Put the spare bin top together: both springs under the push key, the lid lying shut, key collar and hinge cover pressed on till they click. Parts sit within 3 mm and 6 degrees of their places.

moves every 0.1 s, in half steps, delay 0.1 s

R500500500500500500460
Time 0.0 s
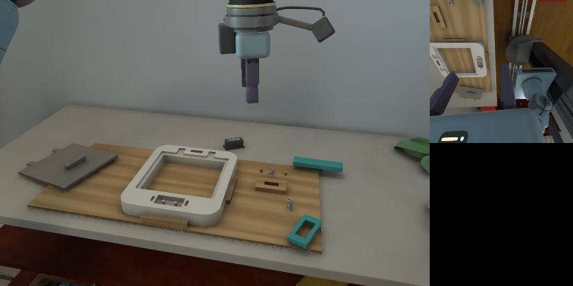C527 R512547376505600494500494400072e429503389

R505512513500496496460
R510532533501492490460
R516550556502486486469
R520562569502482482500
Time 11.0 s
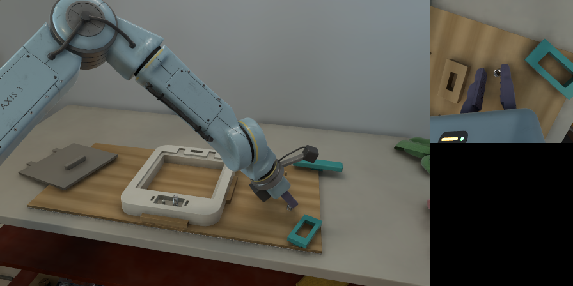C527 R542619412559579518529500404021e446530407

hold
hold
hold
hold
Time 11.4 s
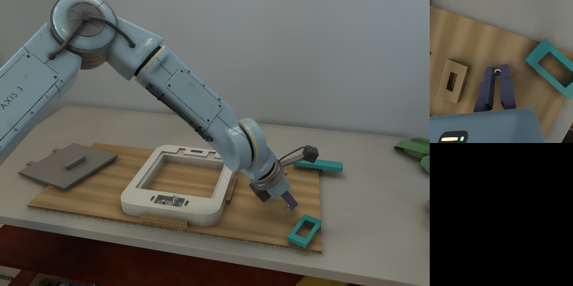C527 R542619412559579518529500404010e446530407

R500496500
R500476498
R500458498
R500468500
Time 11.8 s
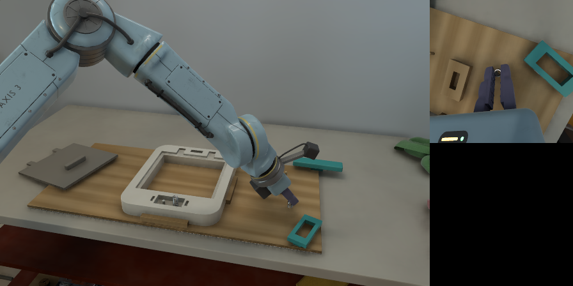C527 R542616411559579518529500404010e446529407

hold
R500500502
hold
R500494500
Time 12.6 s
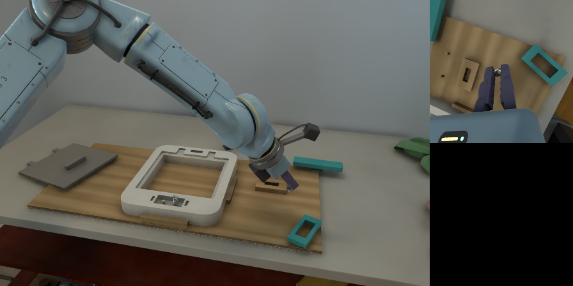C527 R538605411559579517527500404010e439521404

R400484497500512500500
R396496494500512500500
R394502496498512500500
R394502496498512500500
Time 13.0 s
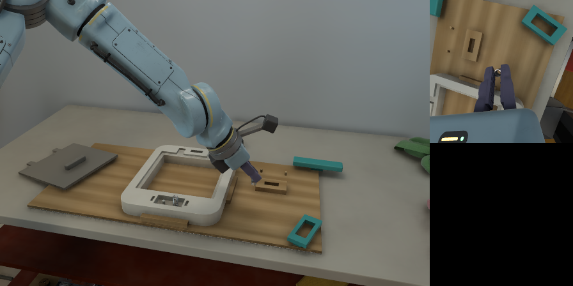C527 R516603411561578512519500402010e421511403

R396504494498512500500
R396504494500514500500
R394502496500514500500
R396502494498512500500
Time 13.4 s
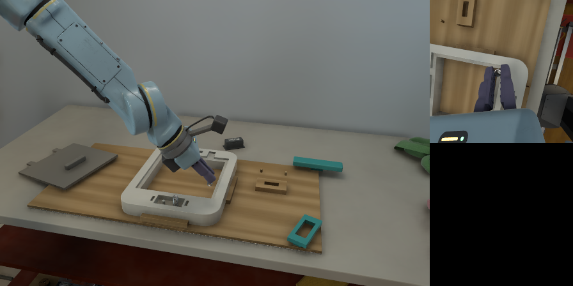C527 R493603410562578506510500400010e403506402

R402506495498510500500
R418514497500510500500
R446526498
R474534499500504502500
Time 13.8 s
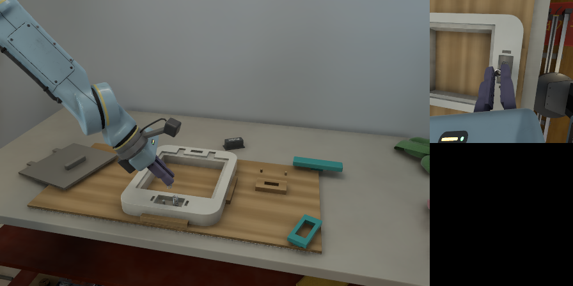C527 R476606410562578502503500400010e387507403

R492526501
R498514498500500500500
hold
R500502502
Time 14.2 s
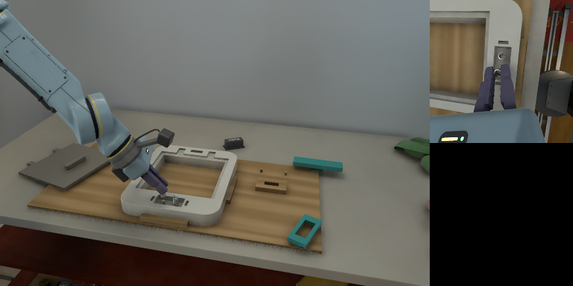C527 R474609410562578501503500400010e383513409

hold
hold
hold
hold
R500506498
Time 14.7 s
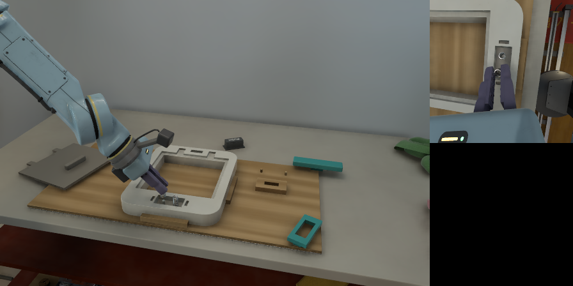C527 R475609410562578501503500400010e384513409

R500510498498500500500
R500510498
R502508500
R500510500
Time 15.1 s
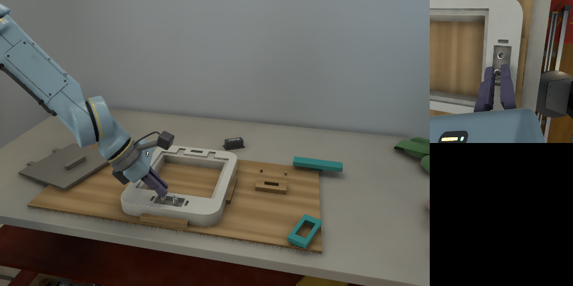C527 R475611409562578501503499400010e383516412

R500512500
R500512500
R500512500
hold
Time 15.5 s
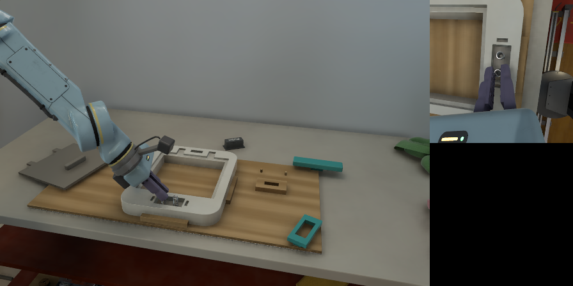C527 R475614410562578501503499400010e381521415

hold
hold
R500500500500500502510
R500500500500500502508
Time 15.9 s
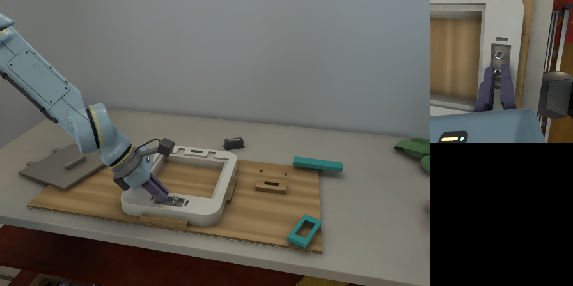C527 R475614409562578501503499400010e382520415

R502500500500500500500
hold
R500498500
R500480496
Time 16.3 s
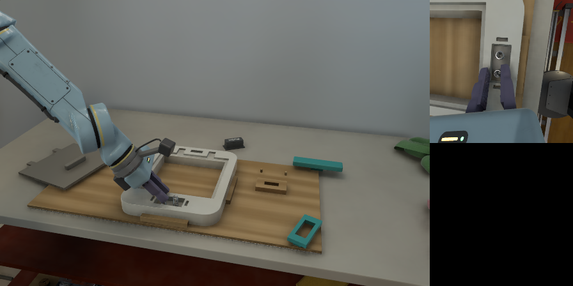C527 R475614410562579501503499400018e382521415

R498464496
R498454496
R500454500
R502466500
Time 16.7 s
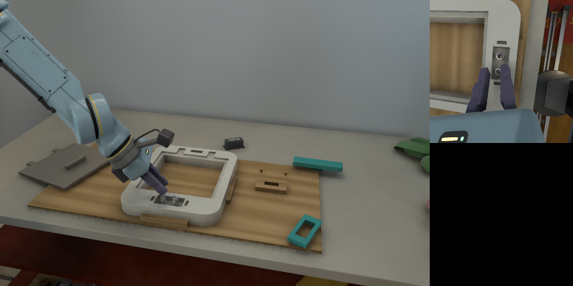C527 R475608409562579501503499400018e386510406

hold
hold
R500500500
hold
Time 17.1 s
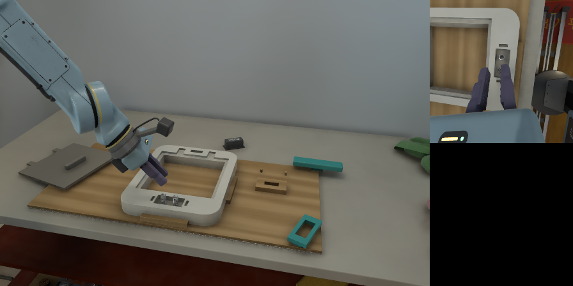C527 R475604409562579501503499400018e392501395

hold
B500495500
B500485500
B500472500
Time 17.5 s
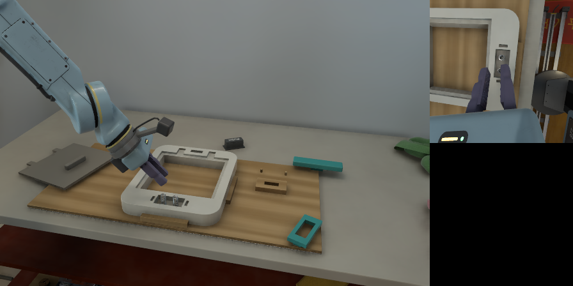C527 R475604409562579501503499400018e392501395

B499461500
B499451500
B500444500
B499439500
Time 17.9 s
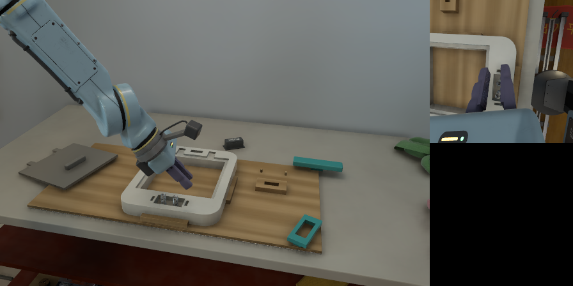C527 R493603405562579501503499400018e414501391

B499438500
B499439501
B499443501
B500448500
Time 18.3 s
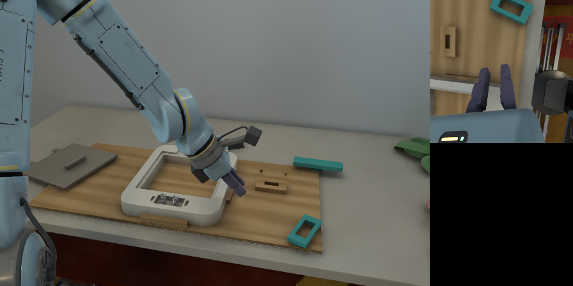C527 R519604399562579501503499400018e439501384

B499457500
B499469500
B500480500
hold
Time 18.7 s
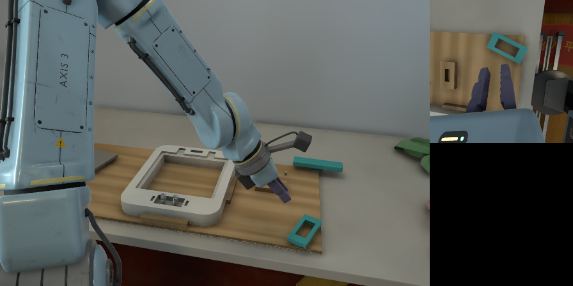C527 R536604395562579501503499400018e454501381

hold
hold
hold
hold
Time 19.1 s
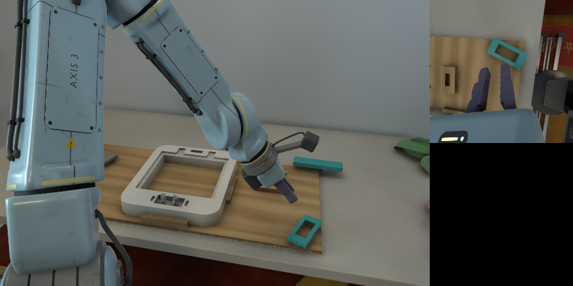C527 R537604395562579501503499400018e454501381

hold
R497500512500490502521
R495500524500478504500
R492502533499470506500
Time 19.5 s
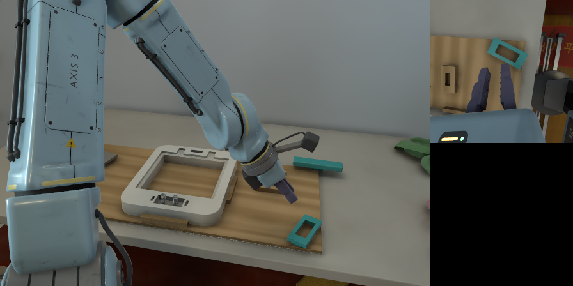C527 R536604396561579504508499400021e453502382

R490502539499464506500
R489502541499462508500
R489502541497464508500
R491502539497464508500
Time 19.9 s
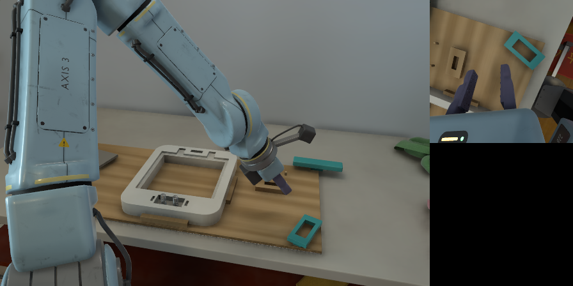C527 R534604405554582518534499406039e450504385

R489502541497462506500
R490502539497462506500
R490500539497462506500
R488500539495462507500
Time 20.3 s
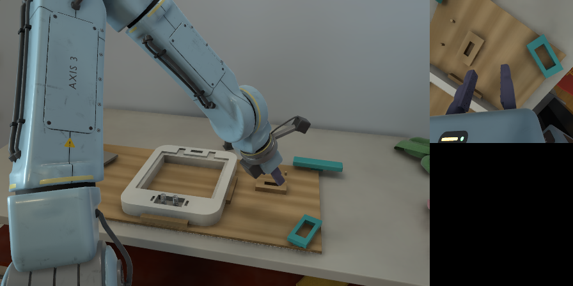C527 R532605413543585530559499419039e455503384

R488502537495464506500
R490502537495464506500
R490502537495462506500
R488502537495462506500
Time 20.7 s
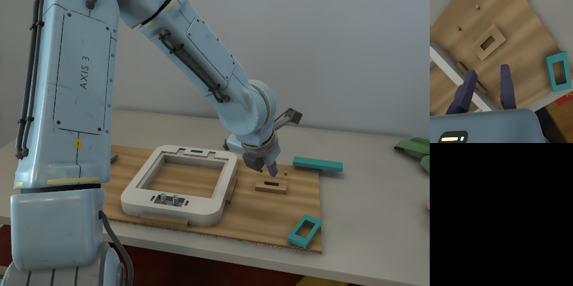C527 R530605420532588536576499435039e459503384

R488502537493464505500
R488502537494462503500
R490502537494462503500
R490500535494464503500
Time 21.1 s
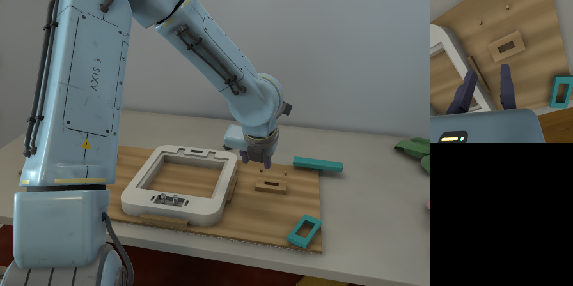C527 R528605430516591539593499463039e464505386

R488500537494464501500
R488502537494462501500
R490502537492462501500
R490502535492462501500
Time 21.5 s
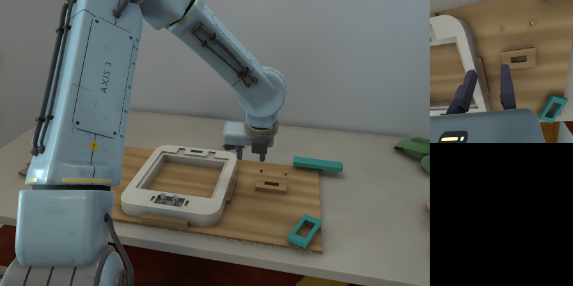C527 R525606437504593537600500490039e467508389

R488502535494462501500
R490502535494462499500
R490502537492462499500
R490502535492464499500
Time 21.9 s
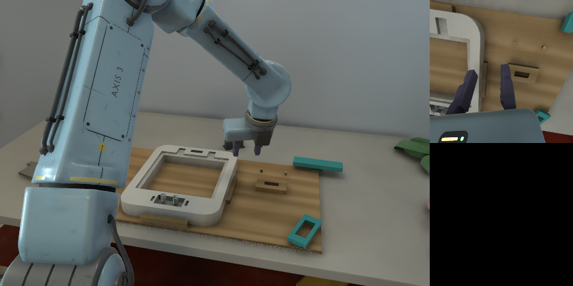C527 R523606445494595532598500519039e470512393

R490502535494464497500
R490500535494462497500
R490502533494462497500
R492502533494464497500
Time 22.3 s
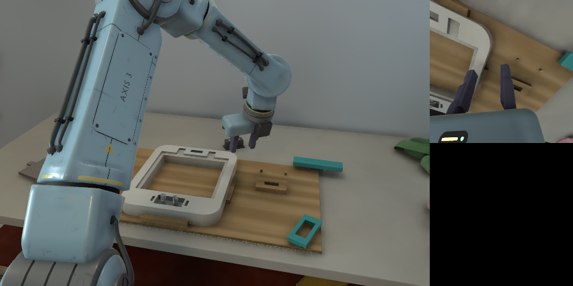C527 R521606453488596524589500545039e473516397

R490502535494462495500
R492502535494462495500
R492502533494464495500
R492500535494464495500
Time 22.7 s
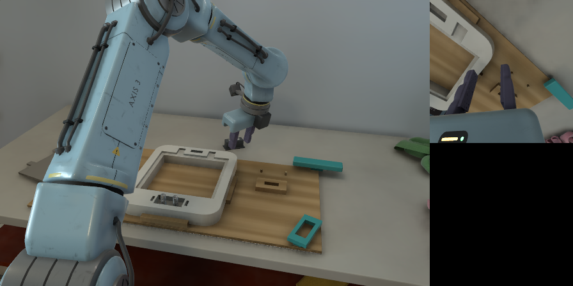C527 R520607460485598516573500568039e475521401

R490502535495462493500
R492502535497462494500
R492502533497464494500
R494502534497464494500
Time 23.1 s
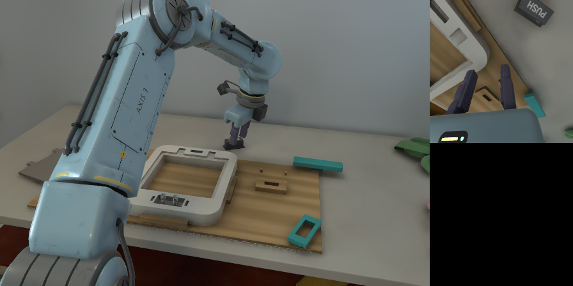C527 R518607468486599508551500586039e477527405

R494502536497462494500
R494502536497462494500
R492500535499462494500
R492502535499464492500
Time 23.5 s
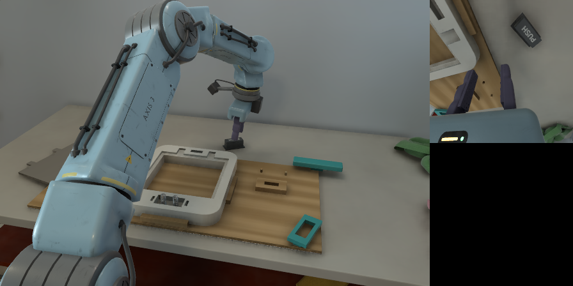C527 R517607475490599502525501597039e479535410

R492502535499464492500
R492502537501462492500
R494502536501462492500
R494500534501464492500
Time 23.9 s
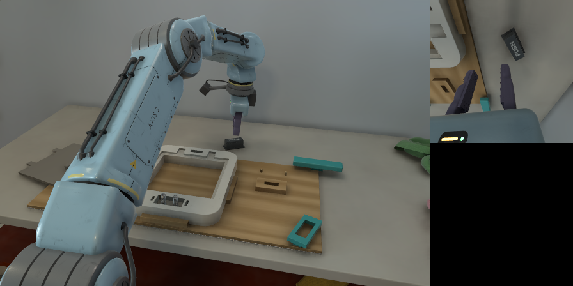C527 R515607483495600499497501600039e480542413

R496502534501468494500
R497508526500474496500
R498512518500482496500
R497508508502490498500
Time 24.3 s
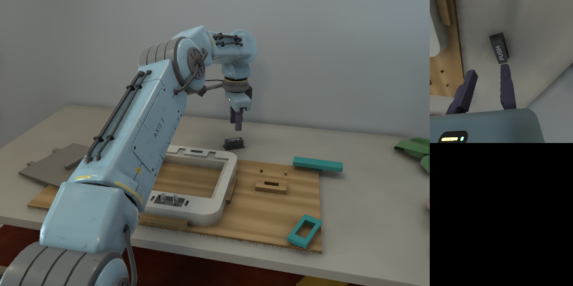C527 R514609489500600498475501597039e481550416

R500502502
hold
hold
R500522502500502500494
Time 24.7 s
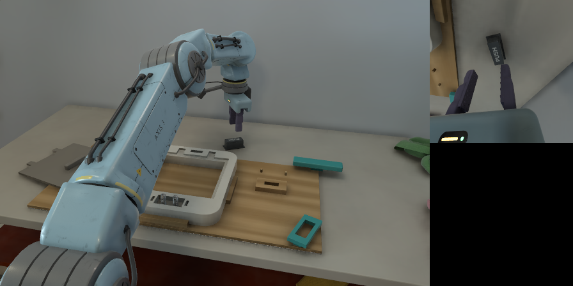C527 R514609490500600499472501596039e481549416

R502542504
R501554506498502500500
R500548502
R500540498
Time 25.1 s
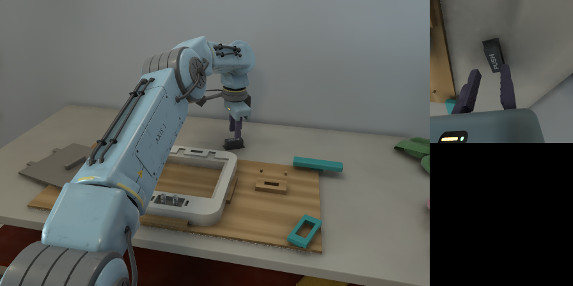C527 R514618491500600499473501596033e481555418

R500532496
R500518498
R500506500
hold
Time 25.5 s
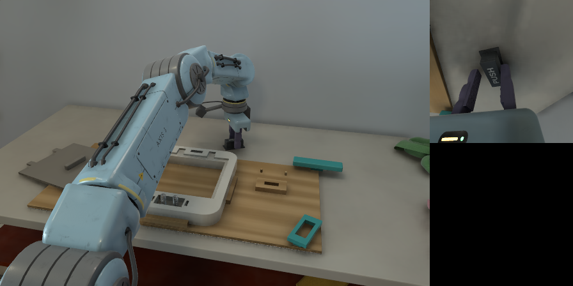C527 R514623490500600499473501596033e481556418

R500500500500500500467
hold
hold
hold
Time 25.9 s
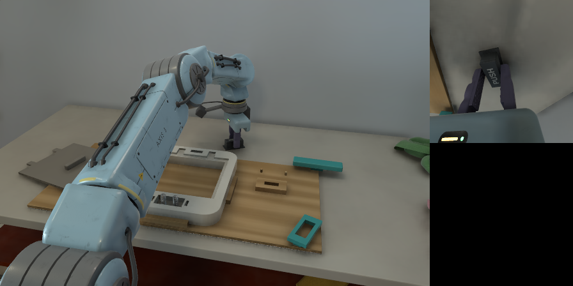C527 R514623490500600499473501596020e481556418

hold
hold
R500496500
R500476500
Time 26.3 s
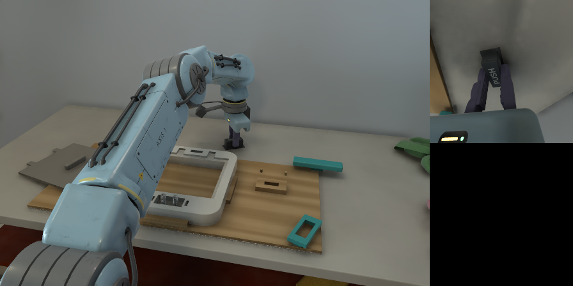C527 R514623490500600499473501596019e481555418

R500458500
R500468500
R500490500
R502500500
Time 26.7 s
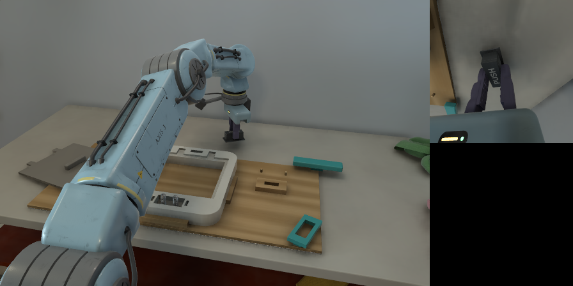C527 R514617490500600499473501596019e481553418

hold
R500494500
R500470500
R498444496500498500500
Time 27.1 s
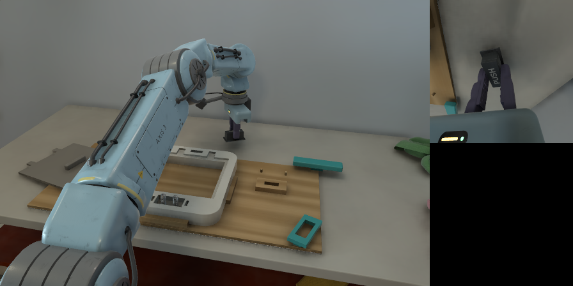C527 R514615490500600498473502596019e481552417

R492440481500484500500
R486456466500470500500
R482474460500464498500
R481490458500462498500
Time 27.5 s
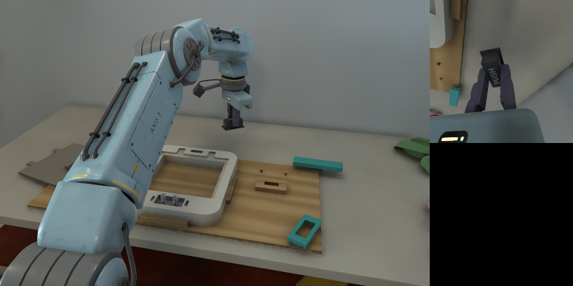C527 R512605485501600499459501591019e479543414

R480500460498462498500
R481500458498462498500
R483500458500462498500
R481500458500462498500
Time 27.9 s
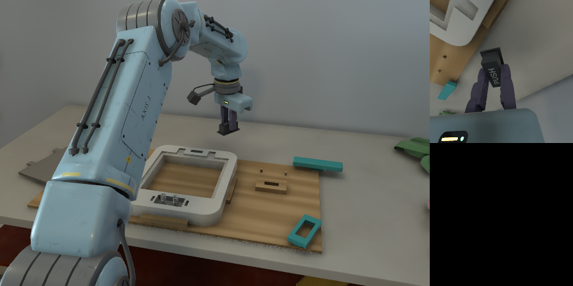C527 R508605475502600499433502574019e474527406

R481498456500462498500
R481498458500462498500
R483498458500462498500
R483500458500462498500
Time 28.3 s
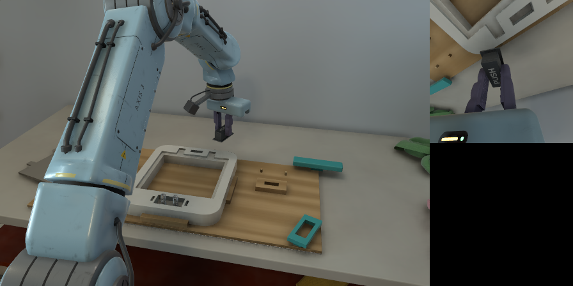C527 R504605466504600501414503551019e473518399

R483500458500462498500
R483500458500462498500
R483500458500462500500
R481498458500462500500
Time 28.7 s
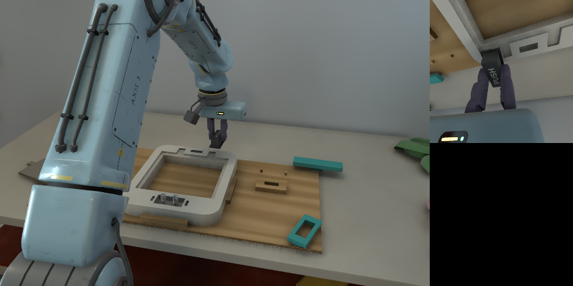C527 R500605457504600502403504525019e473511391

R481498458500462498500
R482500460500462498500
R481500458502462498500
R482498460502462498500
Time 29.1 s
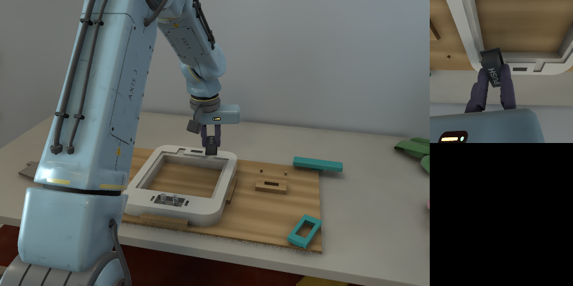C527 R495605448505600504400505496019e473505384

R481500458500462498500
R483500458500462500500
R482500460502462500500
R481500458502462500500
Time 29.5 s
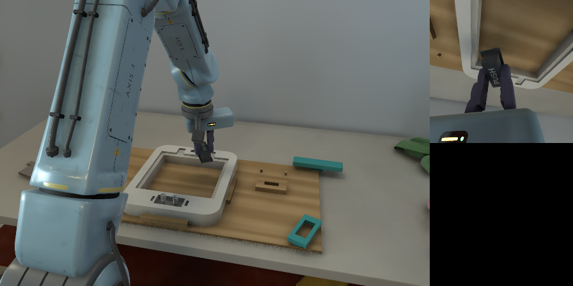C527 R491605439504600506406506468019e473500377

R479500457500462500500
R481498458500462500500
R482500460502462500500
R482500460502464500500
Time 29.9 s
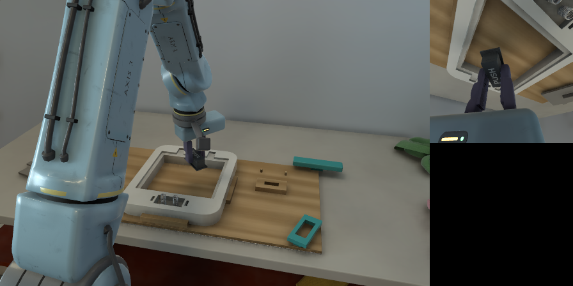C527 R487605430502600508419506442019e474496370

R481498458502462500500
R481500458502462500500
R483500458502462500500
R481500458502462500500
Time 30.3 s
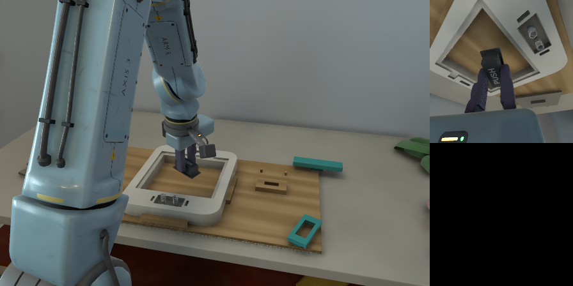C527 R483605421499600510439507421019e475493363

R481498458502462500500
R481500458500462500500
R481502458500462500500
R482504462502466500500
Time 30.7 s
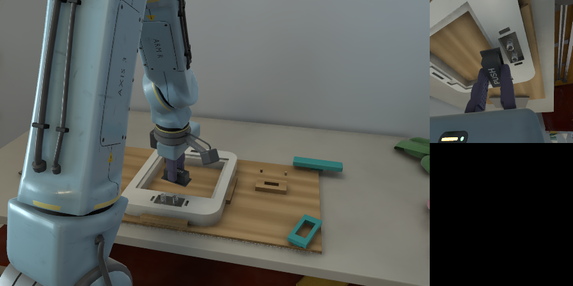C527 R478605412496599510463508407019e474490356

R487512472502474500500
R492520483500484500500
R497518492
R498508498
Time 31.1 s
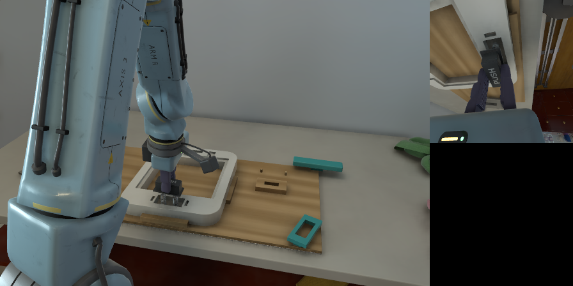C527 R476608407495599510476509403019e475490356

R500504500
hold
hold
R500500500
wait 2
R502502502500498502500
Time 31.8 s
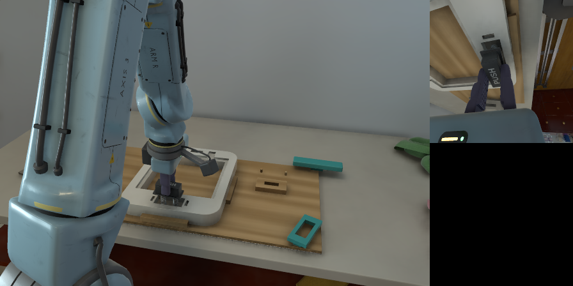C527 R476609407495599510476508403019e476490356

R502504502500496502500
R502506502
R500508500
R500510500
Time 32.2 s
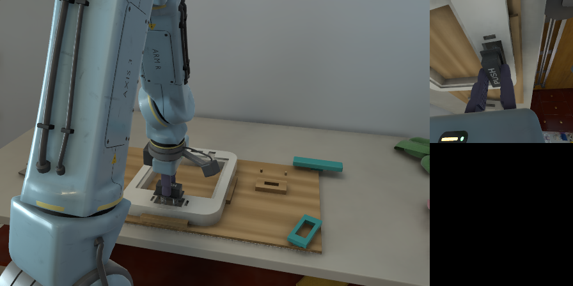C527 R476610408494599510478508403019e477491357

R500512500
R500514500
R500512502
R500508502
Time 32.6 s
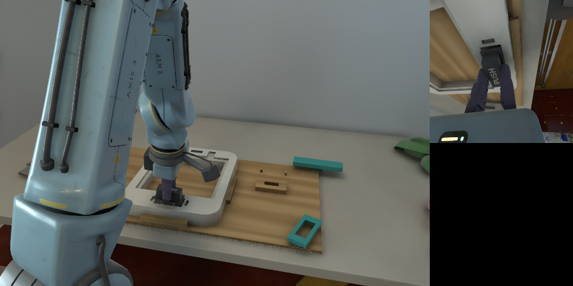C527 R476612408494599510478508403019e478492360

R500506500
R500506498
R502504496
R502504498496500498500
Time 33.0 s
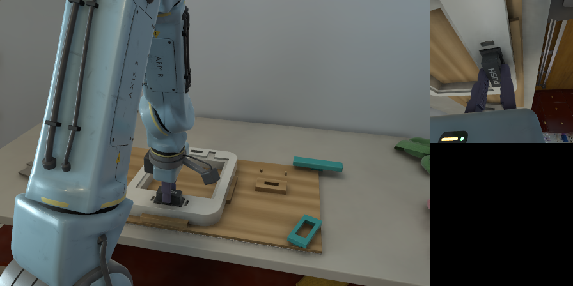C527 R476614408494599510478508403019e478493361

R500506500491500495500
R498508502487500492500
R498508502485500492500e477508526
Re482504518
